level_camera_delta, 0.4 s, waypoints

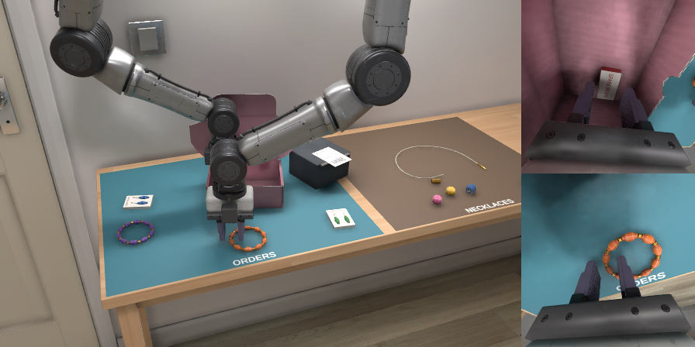R -68 623 792, 0 100 0, 100 0 2, 29. L -89 605 965, 0 100 0, 1 0 -100, 41. Base. Camera 650, 0 52 86, 100 1 0

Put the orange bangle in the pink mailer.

R500513500500500500496 L451443486500499500524 B500500500
